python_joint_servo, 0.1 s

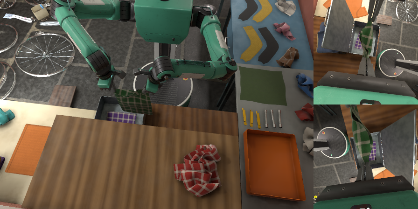R joints 129 32 -119 85 -53 83 -46, 632 -182 374, 0 11 -99, 100 -1 0, 3. L joints 94 16 -63 79 99 -96 -24, 629 -27 392, 0 -41 -91, -100 0 0, 3. Torso joints 576. Base. Camera 1161 111 1277, -46 -7 -88, -13 99 -1
right.servo_j([2.250, 0.565, -2.073, 1.489, -0.929, 1.452, -0.804])
right.gripper.move(0.003)
left.servo_j([1.638, 0.281, -1.105, 1.376, 1.729, -1.670, -0.413])
left.gripper.move(0.003)
torso.move(0.576)
base.move(0.000, 0.000, 0.000)

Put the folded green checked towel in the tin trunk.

right.servo_j([2.250, 0.563, -2.073, 1.487, -0.928, 1.452, -0.802])
right.gripper.move(0.002)
left.servo_j([1.638, 0.282, -1.105, 1.376, 1.729, -1.670, -0.415])
base.move(0.001, -0.052, 0.000)
